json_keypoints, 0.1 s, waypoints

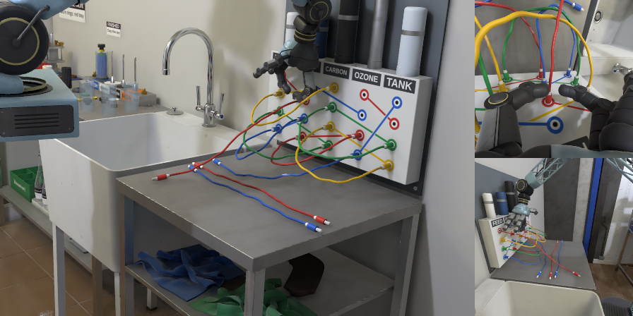R 845 223 1074, 2 32 -95, -31 90 30, 15, tips 0 -20 158, 30 124 157, 0 18 160, -30 124 157. Base. Camera -33 -1335 1436, 40 87 -30, 91 -40 5
{"arm": {"points": [841.9, 185.0, 1188.2, 849.9, 207.3, 1069.3, 839.2, 239.1, 1079.7], "thumb": [0.0, -20.2, 157.7], "index": [30.3, 124.3, 156.6], "middle": [0.0, 18.2, 160.1], "ring": [-30.3, 124.3, 157.1]}, "base": [0.0, 0.0, 0.000]}

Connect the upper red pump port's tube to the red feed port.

{"arm": {"points": [752.7, 169.8, 1241.1, 759.6, 181.1, 1120.6, 748.3, 213.3, 1128.0], "thumb": [0.0, -20.8, 158.3], "index": [30.3, 124.4, 156.5], "middle": [0.0, 18.5, 160.3], "ring": [-30.3, 125.2, 156.7]}, "base": [-0.2, 0.0, 0.000]}
